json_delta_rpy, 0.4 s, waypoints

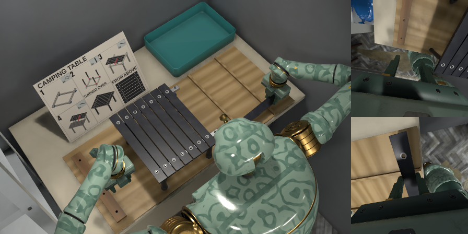R 337 -457 85, 1 0 -100, -100 -3 -1, 33. L 353 268 259, 0 -1 -100, -2 -100 1, 50. Base. Camera -177 406 1557, 41 -29 -86, -62 -78 -3

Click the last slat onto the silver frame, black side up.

{"right": {"position": {"x": 7.7, "y": 13.9, "z": 113.1}, "rotation": {"roll": 0.2, "pitch": 0.2, "yaw": 20.6}, "grip": 0.21}, "left": {"position": {"x": 0.2, "y": 0.3, "z": -0.2}}}
